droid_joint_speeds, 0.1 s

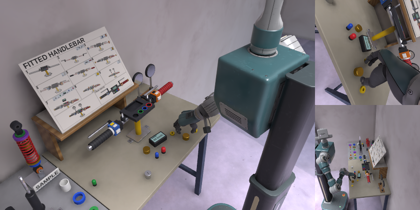R joints 41 38 -98 125 -3 -72 51, 339 3 55, 20 -19 -96, 71 70 0, 45, tips 15 17 125, 24 77 126, 6 76 126, -10 40 66, -22 39 59. Torso joints 770. Base. Camera -306 627 924, 64 -46 -62, -61 -79 -3

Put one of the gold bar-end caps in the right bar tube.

[-0.01, -0.01, 0.00, -0.04, -0.01, 0.03, 0.01, 0.53, 0.000, 0.000, 0.000, 0.000, 0.000, 0.000, 0.000, 0.000, 0.000, 0.000, 0.000, 0.000, 0.000, 0.000, 0.000, 0.000, 0.000, 0.000, 0.00]
